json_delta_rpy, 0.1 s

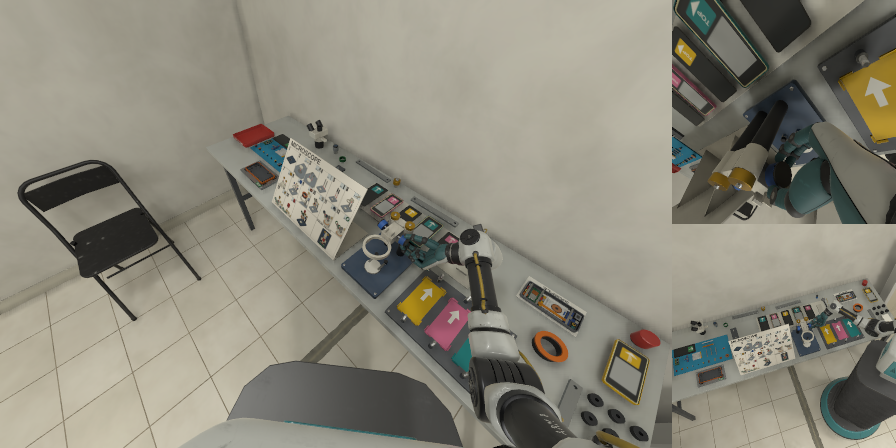R 562 -172 147, 46 89 -1, -1 -1 -100, 29, tips 15 23 125, 24 66 126, 6 67 125, -10 43 56, -22 42 51. Base. Camera 70 4 783, 65 7 -76, 10 -99 0

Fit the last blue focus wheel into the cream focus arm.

{"arm": {"position": {"x": -3.9, "y": -3.6, "z": 0.5}, "grip": 0.34}}
